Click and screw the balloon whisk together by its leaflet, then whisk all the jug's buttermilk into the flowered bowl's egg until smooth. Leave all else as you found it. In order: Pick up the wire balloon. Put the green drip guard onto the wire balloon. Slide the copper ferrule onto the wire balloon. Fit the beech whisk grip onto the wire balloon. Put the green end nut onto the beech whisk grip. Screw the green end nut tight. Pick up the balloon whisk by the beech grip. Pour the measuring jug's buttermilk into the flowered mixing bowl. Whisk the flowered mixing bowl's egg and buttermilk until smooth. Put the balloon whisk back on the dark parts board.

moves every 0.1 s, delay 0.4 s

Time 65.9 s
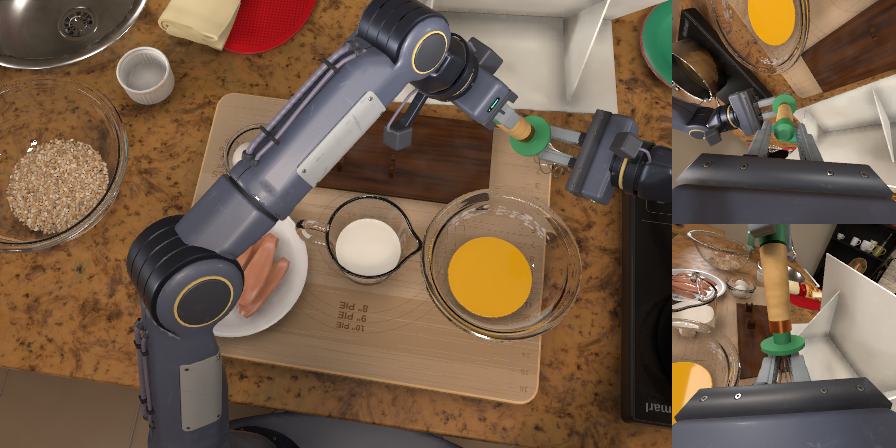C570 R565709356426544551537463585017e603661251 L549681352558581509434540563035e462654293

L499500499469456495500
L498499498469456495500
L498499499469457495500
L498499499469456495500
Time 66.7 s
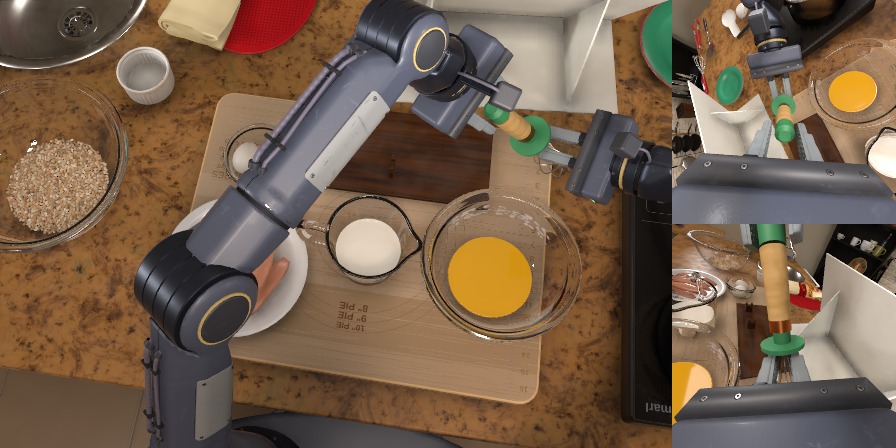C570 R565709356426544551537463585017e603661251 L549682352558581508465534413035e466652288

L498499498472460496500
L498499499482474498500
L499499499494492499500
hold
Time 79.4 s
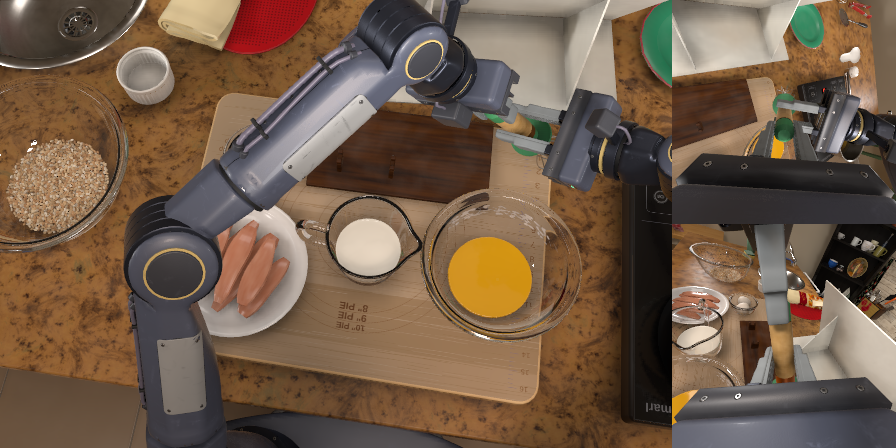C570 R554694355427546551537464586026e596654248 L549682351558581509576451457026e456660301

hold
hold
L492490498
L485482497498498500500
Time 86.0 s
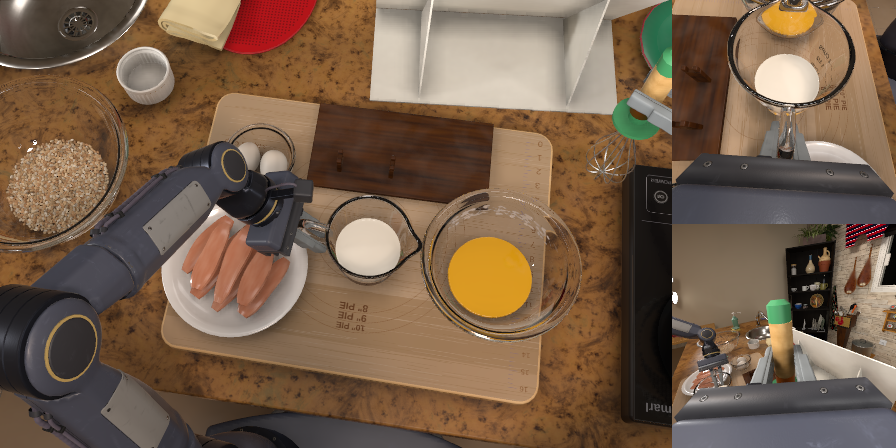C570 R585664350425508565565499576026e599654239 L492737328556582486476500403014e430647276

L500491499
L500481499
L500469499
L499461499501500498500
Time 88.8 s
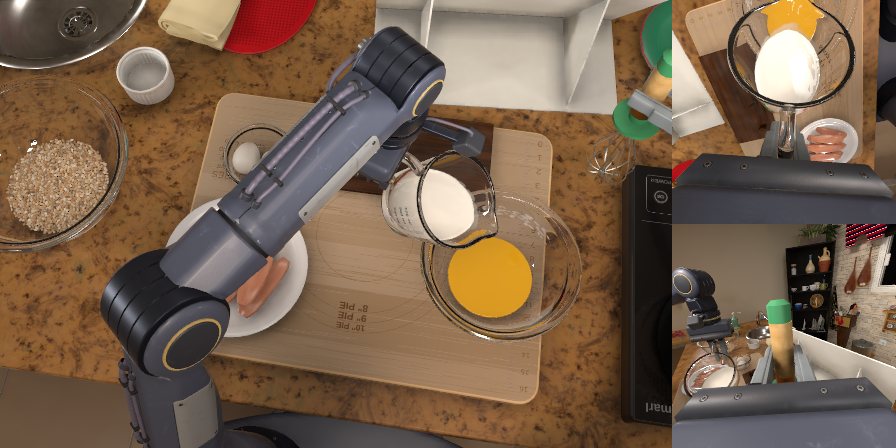C570 R585664350425508565565499576026e599654239 L514695338499600500452500412014e459648282

L499497499499500498500
hold
hold
hold
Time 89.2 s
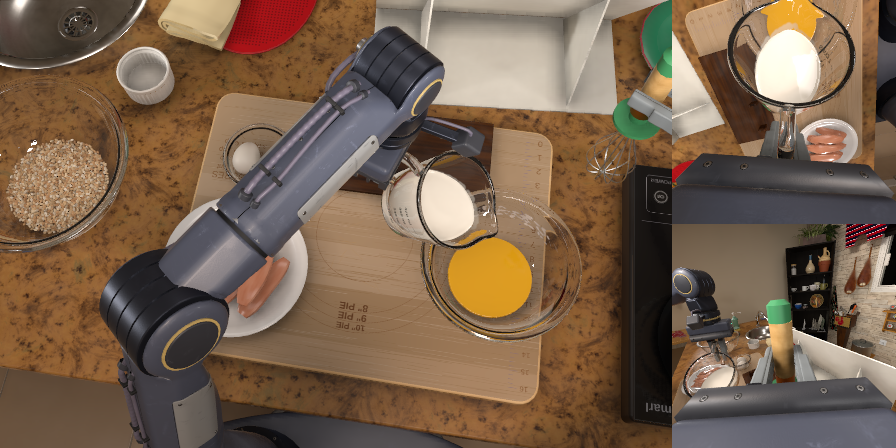C570 R585664350425508565565499576026e599654239 L514695338500600500452500412014e459648282

hold
hold
hold
hold
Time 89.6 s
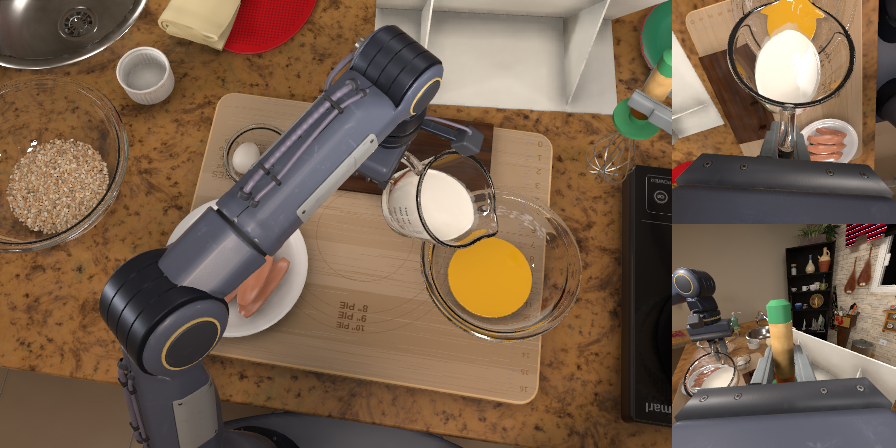C570 R585664350425508565565499576026e599654239 L514695338500600500452500412014e459648283

L500495500501501501500
L501494502503503503500
L503494502503503504500
L503494502503503504500
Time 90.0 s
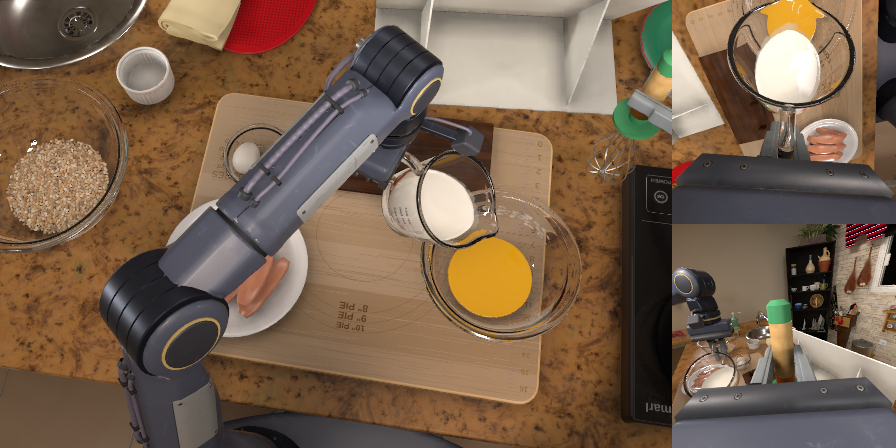C570 R585664350425508565565499576026e599654239 L514695338500600500452500412014e459648283

L502494502503503504500
L502494502503503504500
L503494501503503505500
L503494501503503505500
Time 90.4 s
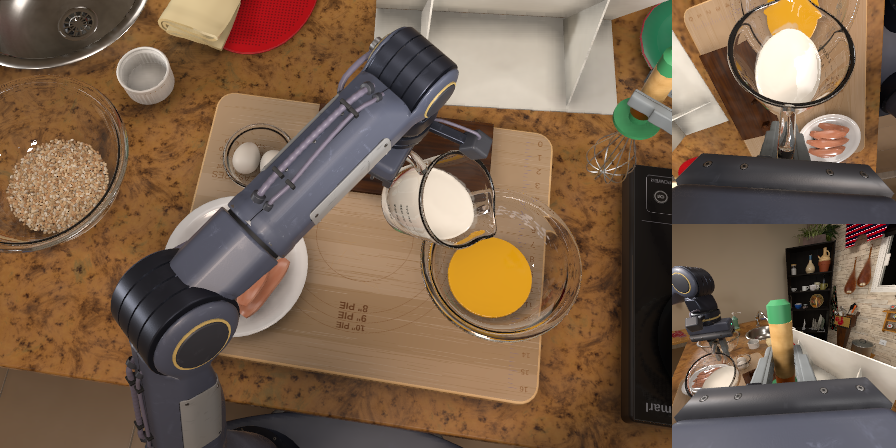C570 R585664350425508565565499576026e599654239 L515694339492600505449500414014e463648283

L504494501503503504500
L504494501503502504500
L504494500503502504500
L504494500504503504500
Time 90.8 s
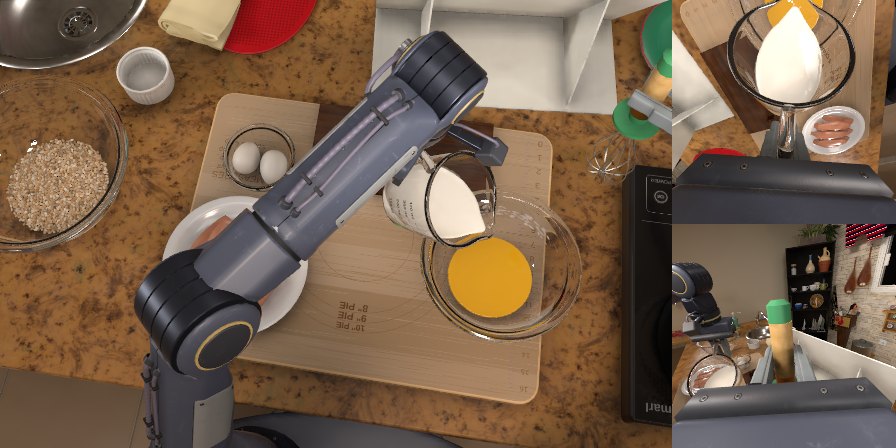C570 R585664350425508565565499576026e599654239 L516692340484598510445500416014e469649283

L504494501504503504500
L504495500503503504500
L504495500503503504500
L505494499504503504500
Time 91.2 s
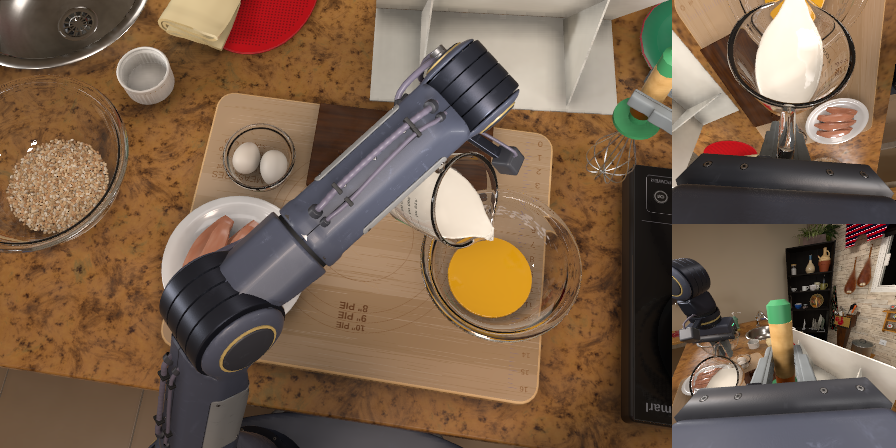C570 R585664350425508565565499576026e599654239 L519691342476595518441500419014e473650282

L505495498504503504500
L505495499504503505500
L505495499504503505500
L505495498504503504500
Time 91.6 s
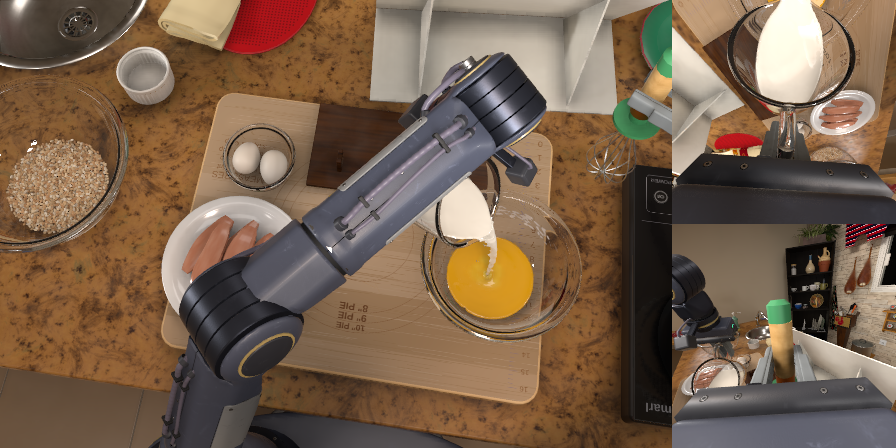C570 R585664350425508565565499576026e599654239 L521690342469592525438501422014e478651281

L505494498504503504500
L506494498504502504500
L506495497504502504500
L506495497504503504500
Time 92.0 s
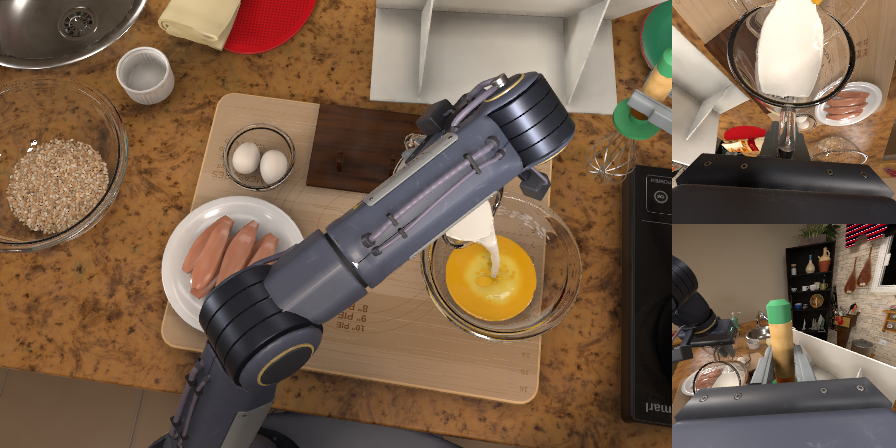C570 R585664350425508565565499576026e599654239 L524689343464588532435500424014e482652279

L505495497504503504500
L506495497505503505500
L506495496505503505500
L506495496505503504500
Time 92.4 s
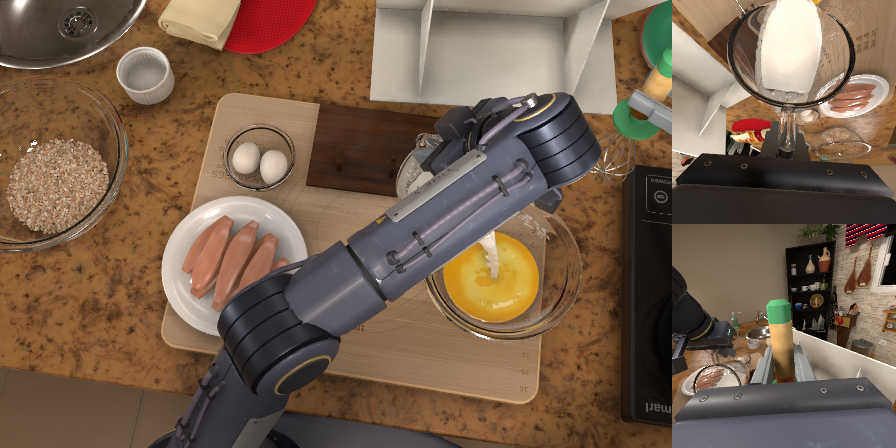C570 R585664350425508565565499576026e599654239 L527687342459582539432500427014e486653277

L505494496505503504500
L506494496505503504500
L507495496505503504500
L507495495505503504500
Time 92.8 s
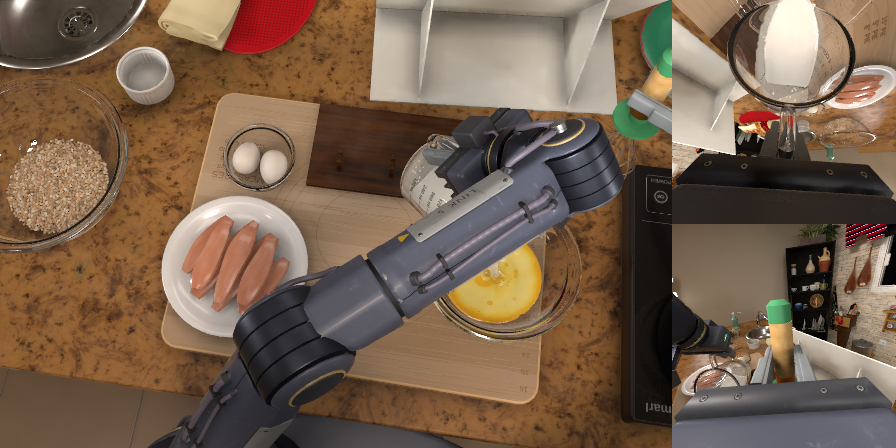C570 R585664350425508565565499576026e599654239 L530686341455576547428500430014e489654274

L506495495505503504500
L505495495505503504500
L506494494506503505500
L507494493506503505500
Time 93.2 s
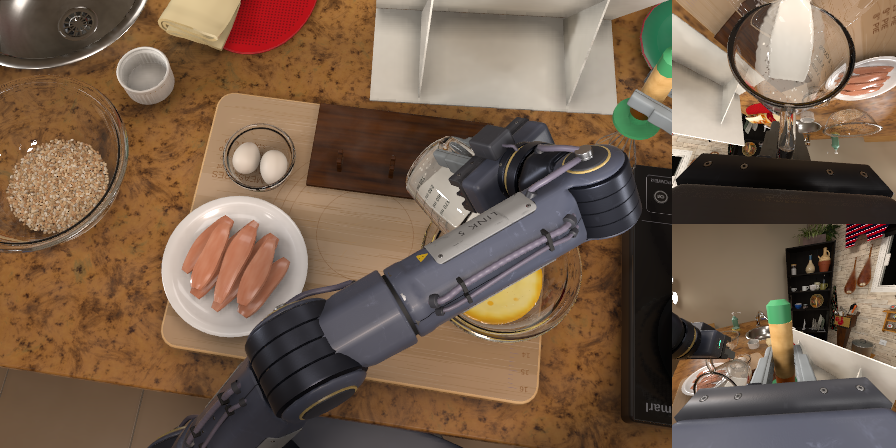C570 R585664350425508565565499576026e599654239 L533684340452568555425501434014e492654271

L509494491507503506500e509503494
L509494491509503507500
L509494489509502506500
L508493488508501506500
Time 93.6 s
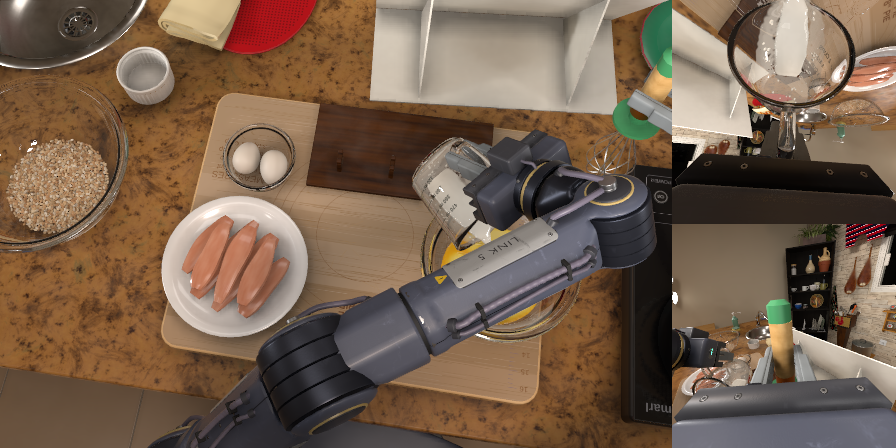C570 R585664350425508565565499576026e599654239 L536683338450560563422501437014e495654268

L507494488508501506500
L505495490507500505500
L502497494504500503500
hold
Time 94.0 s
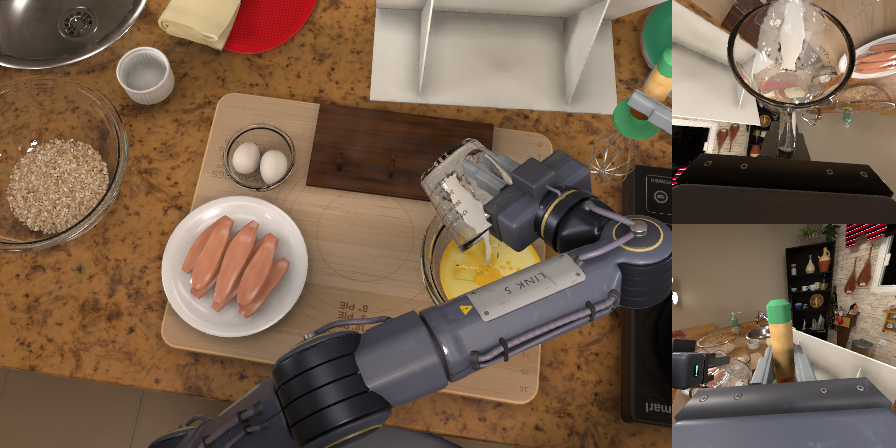C570 R585664350425508565565499576026e599654239 L541681335448546571420501440014e499656264

L498498499
hold
L499498498501500500500
hold
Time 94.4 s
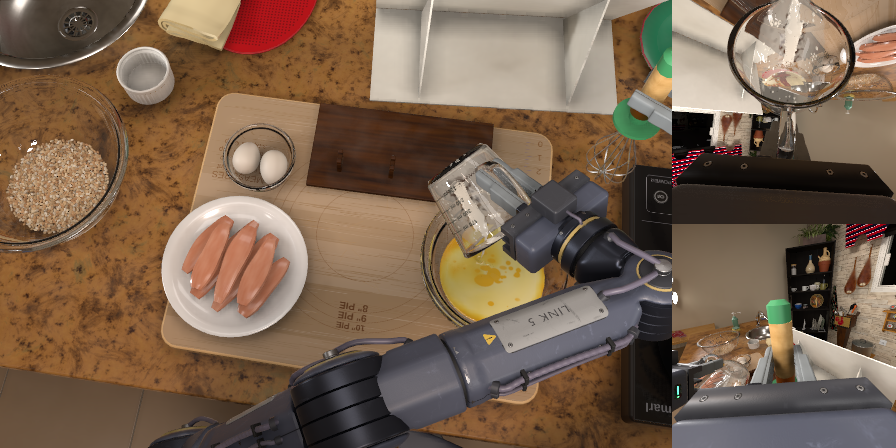C570 R585664350425508565565499576026e599654239 L543680332445538575419500441014e501657261

hold
hold
hold
hold
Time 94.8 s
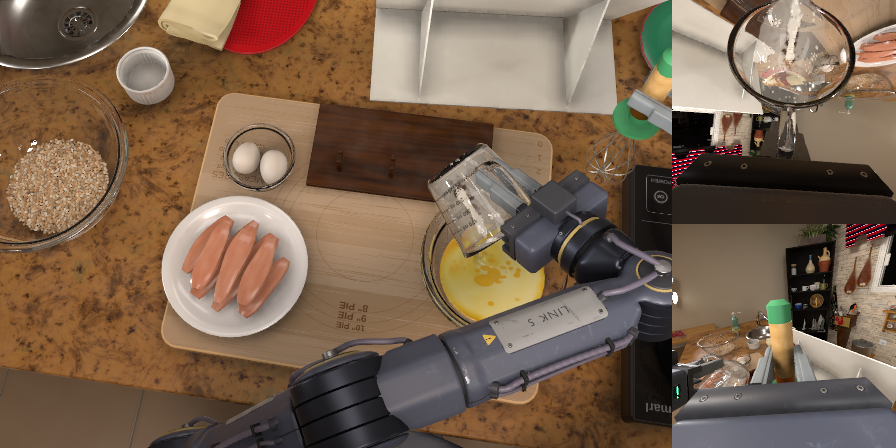C570 R585664350425508565565499576026e599654239 L543680331445537575419501441014e501657261

hold
hold
hold
hold
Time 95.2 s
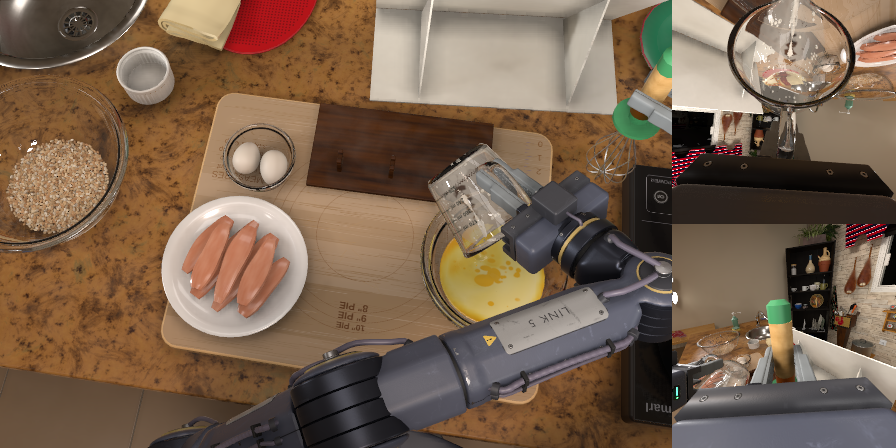C570 R585664350425508565565499576026e599654239 L543680332445537575419501441014e501657261

hold
hold
hold
hold
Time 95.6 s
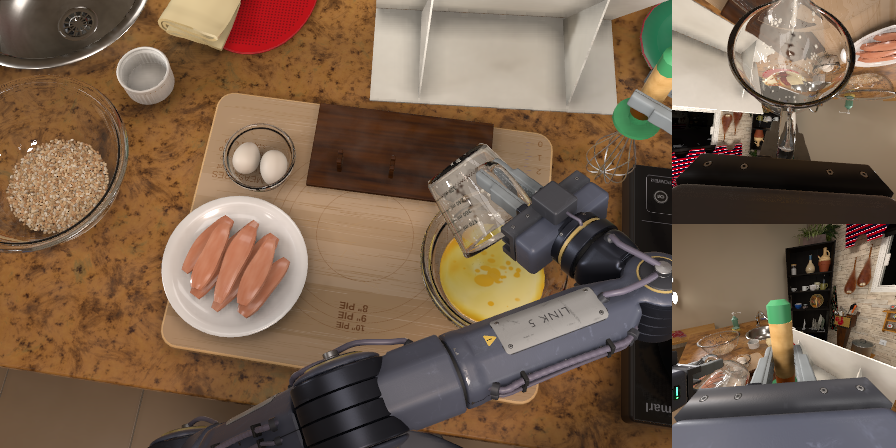C570 R585664350425508565565499576026e599654239 L543680332445537575419501441014e501657261

hold
hold
hold
hold
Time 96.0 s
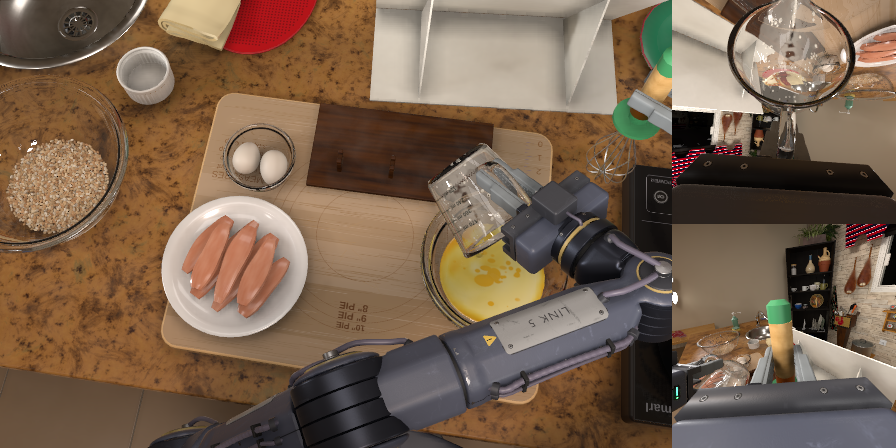C570 R585664350425508565565499576026e599654239 L543680332445537575419501441014e501657261

hold
hold
hold
hold
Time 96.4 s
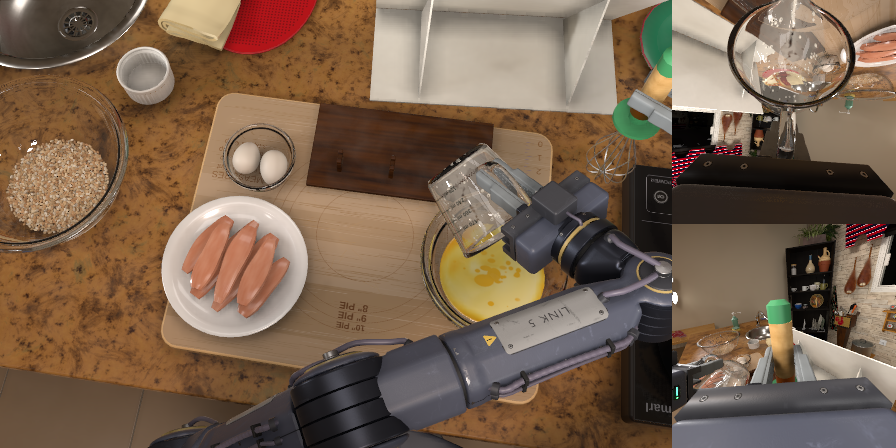C570 R585664350425508565565499576026e599654239 L543680332445537575419501441014e501657261

hold
hold
hold
hold
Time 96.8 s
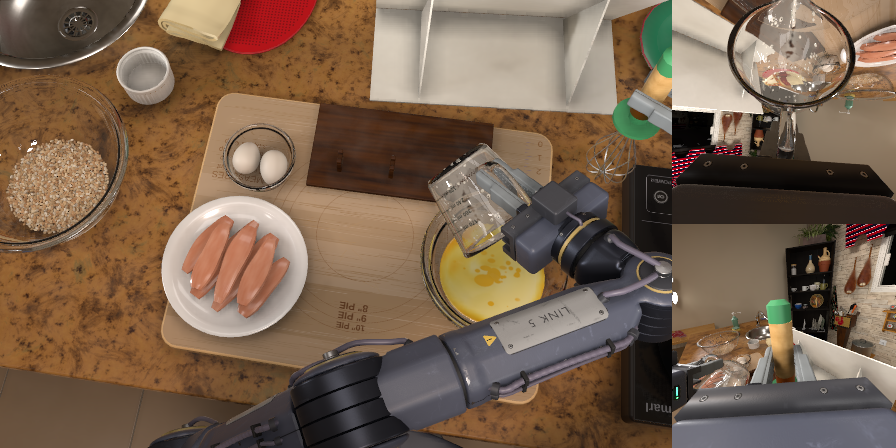C570 R585664350425508565565499576026e599654239 L543680332445537575419501441014e501657261

hold
hold
hold
hold
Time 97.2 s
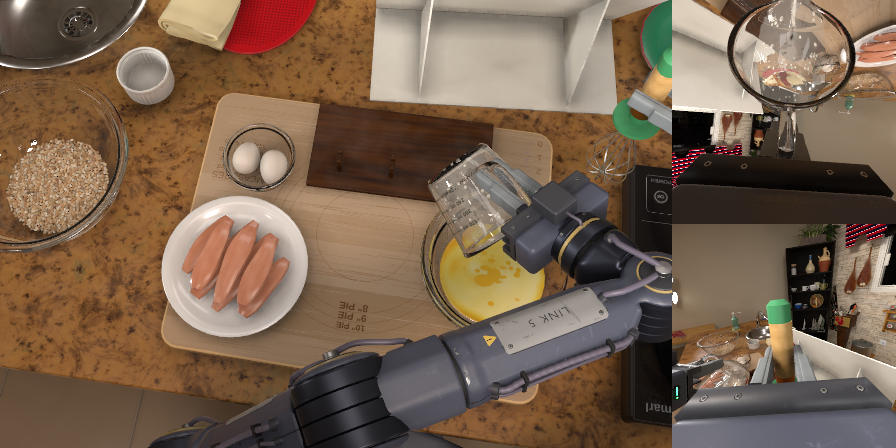C570 R585664350425508565565499576026e599654239 L543680332445537575419501441014e501657261

hold
hold
hold
hold
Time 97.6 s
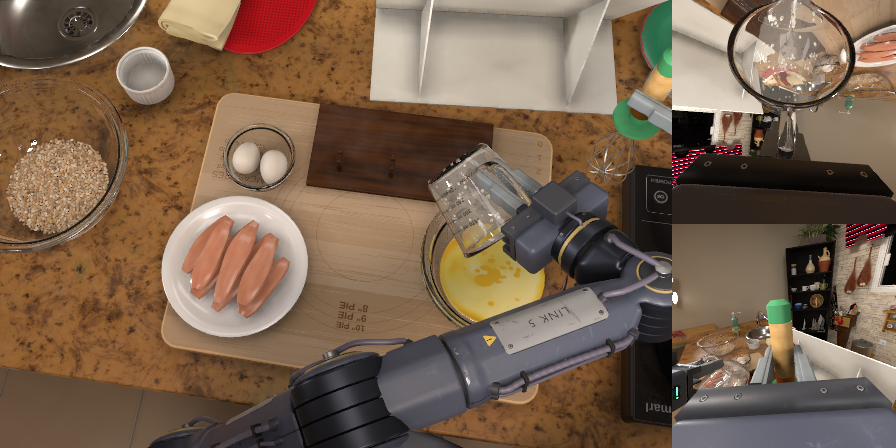C570 R585664350425508565565499576026e599654239 L543680332445537575419501441014e501657261

hold
hold
hold
hold
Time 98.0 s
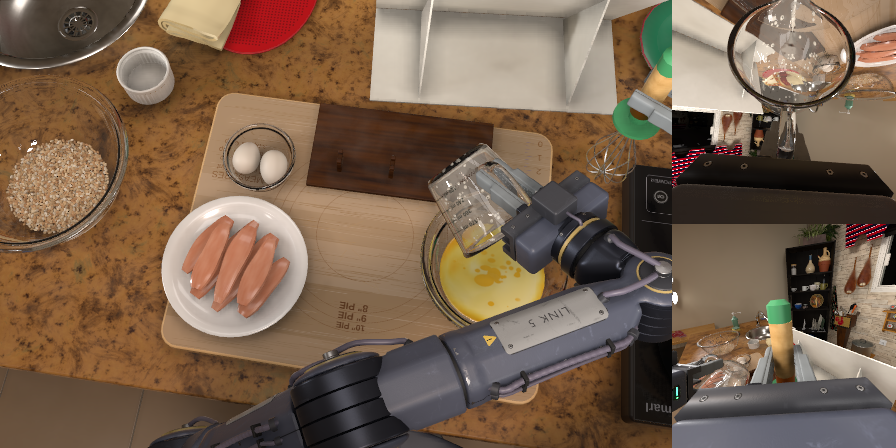C570 R585664350425508565565499576026e599654239 L543680332445537575419501441014e501657261

hold
hold
hold
hold
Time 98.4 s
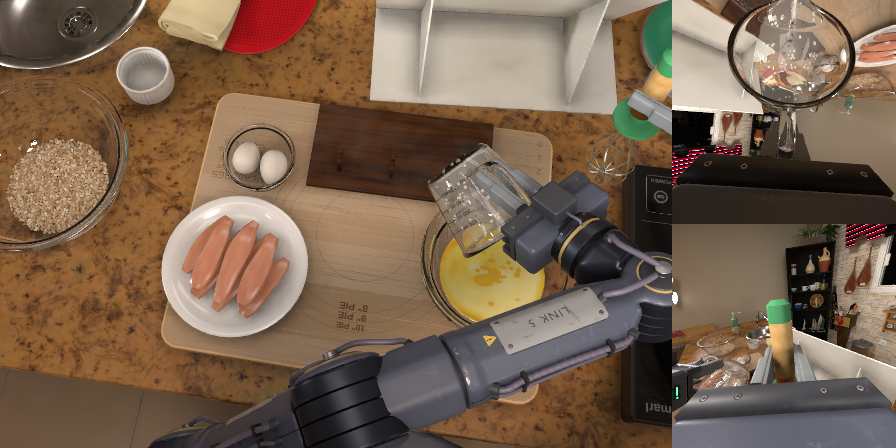C570 R585664350425508565565499576026e599654239 L543680332445537575419501441014e501657261

hold
hold
hold
hold
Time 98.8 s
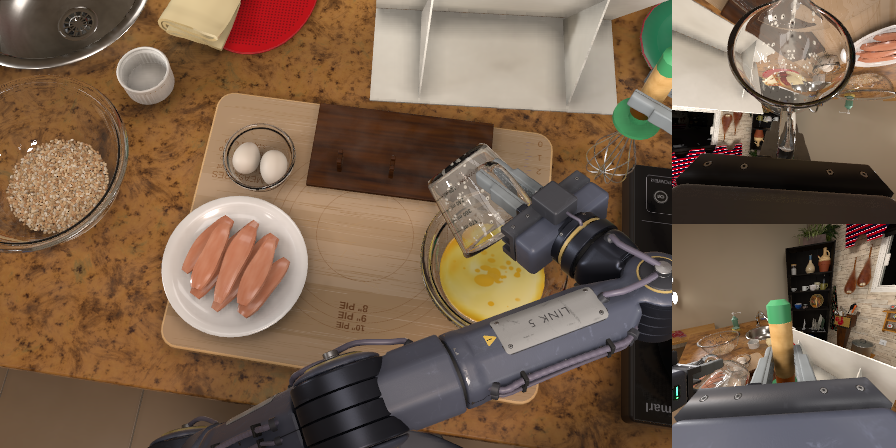C570 R585664350425508565565499576026e599654239 L543680332445537575419501441014e501657261

hold
hold
hold
hold
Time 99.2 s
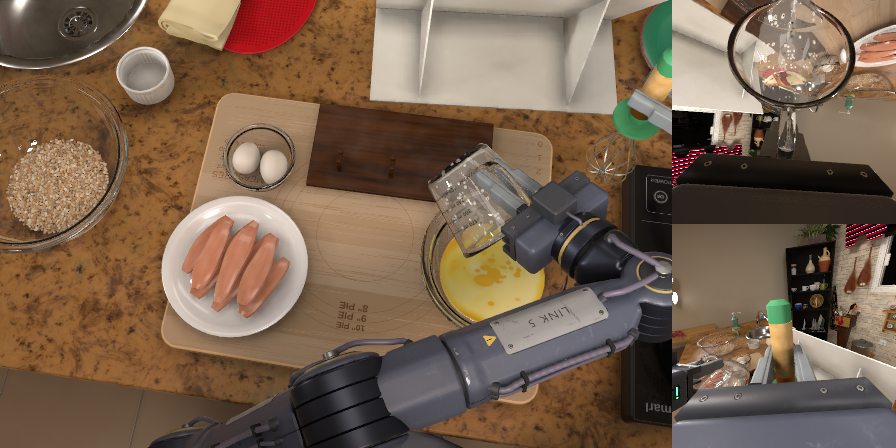C570 R585664350425508565565499576026e599654239 L543680332445537575419501441014e501657261

hold
hold
hold
hold
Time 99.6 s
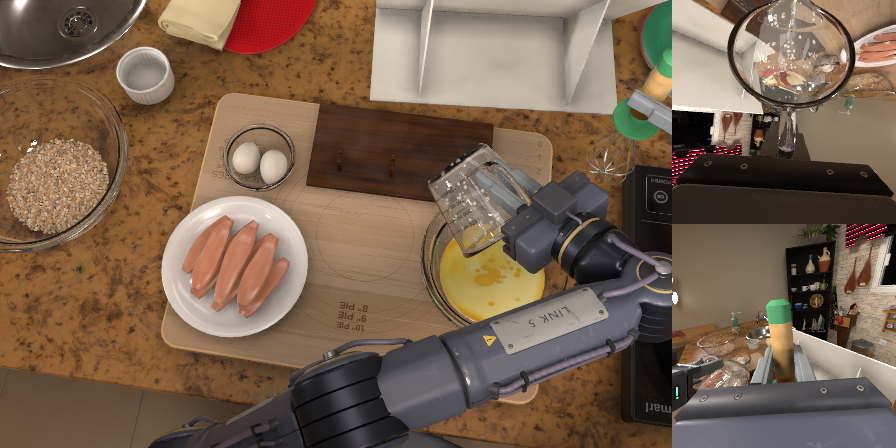C570 R585664350425508565565499576026e599654239 L543680332445537575419501441014e501657261

hold
hold
hold
hold
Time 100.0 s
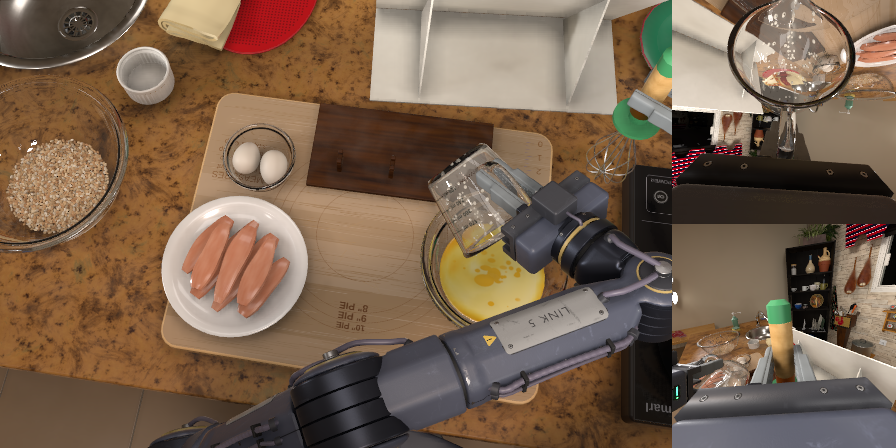C570 R585664350425508565565499576026e599654239 L543680332445537575419501441014e501657261

hold
hold
hold
hold
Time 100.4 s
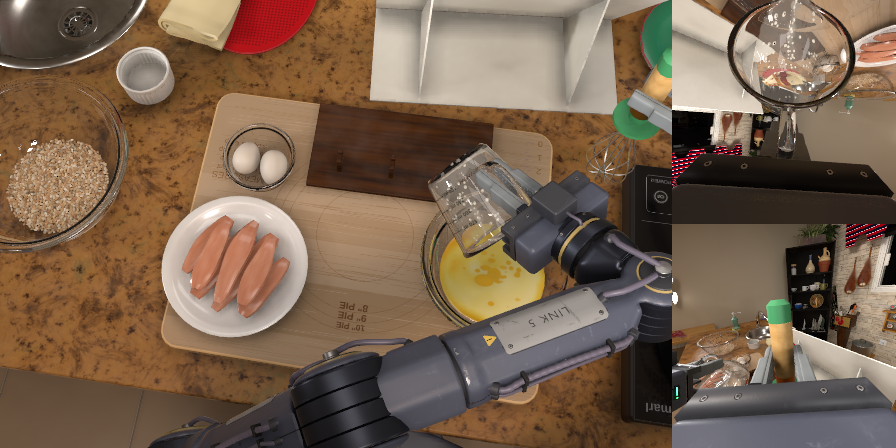C570 R585664350425508565565499576026e599654239 L543680332445537575419501441014e501657261

hold
hold
hold
hold
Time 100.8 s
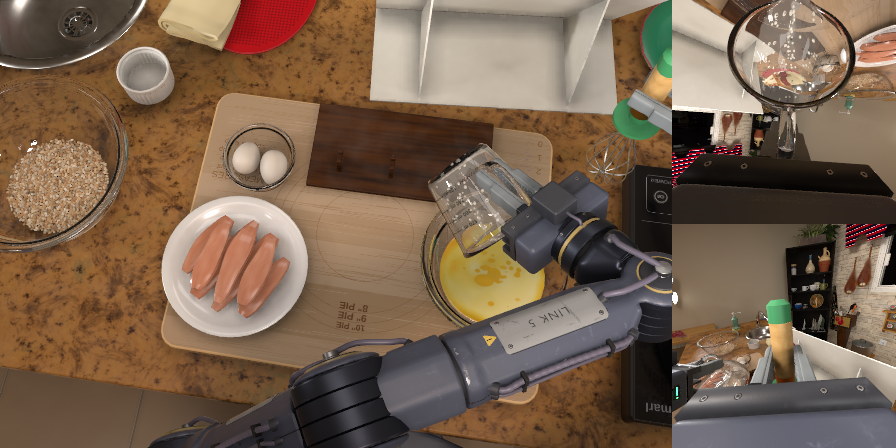C570 R585664350425508565565499576026e599654239 L543680332445537575419501441014e501657261

hold
hold
hold
hold
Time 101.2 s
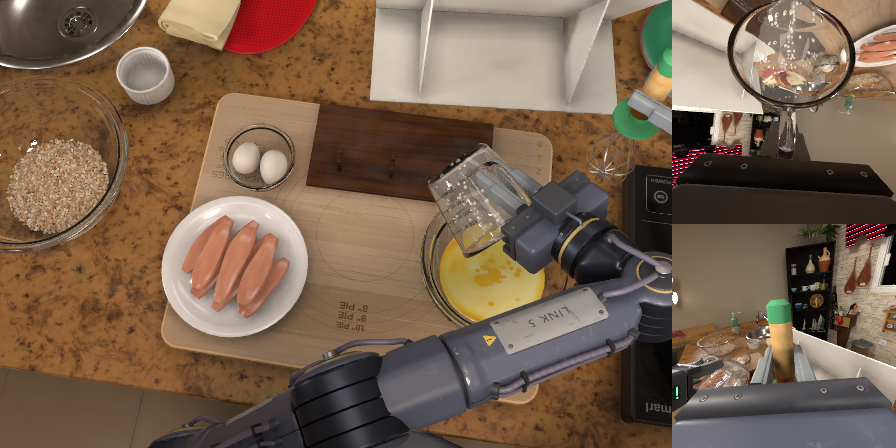C570 R585664350425508565565499576026e599654239 L543680332445537575419501441014e501657261

hold
hold
hold
hold
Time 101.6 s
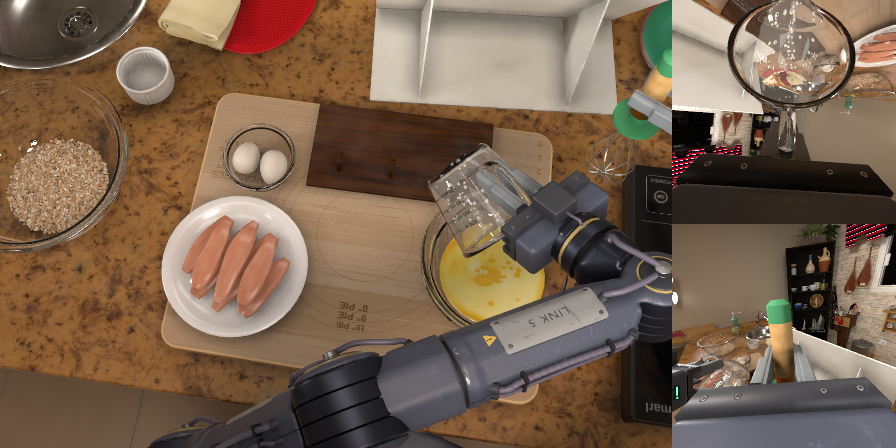C570 R585664350425508565565499576026e599654239 L543680332445537575419501441014e501657261

hold
hold
L493499504496499497500
L488500509492497493500
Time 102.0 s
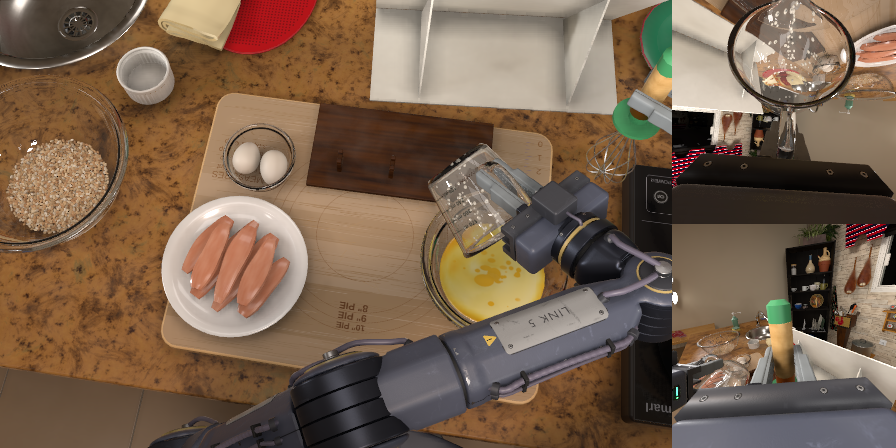C570 R585664350425508565565499576026e599654239 L543680332445537575419501441014e501657261

L484501512489496491500
L482502512488496490500
L482503511487495489500
L482504510487495489500
